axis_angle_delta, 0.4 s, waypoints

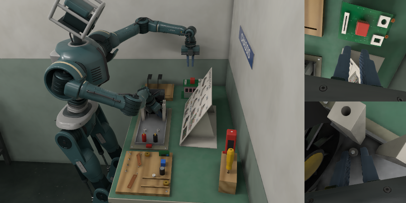R 375 179 15, 30 36 -88, 77 -63 0, 18. L 514 478 216, 2 1 -100, 99 12 2, 16. Base. Camera 731 -1267 995, -23 83 -51, 97 24 -4

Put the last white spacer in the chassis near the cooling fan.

right position: -0.6 -1.1 10.0
left rotation: -0.54 -0.30 0.78 0.1
base: 0.0 0.0 0.0
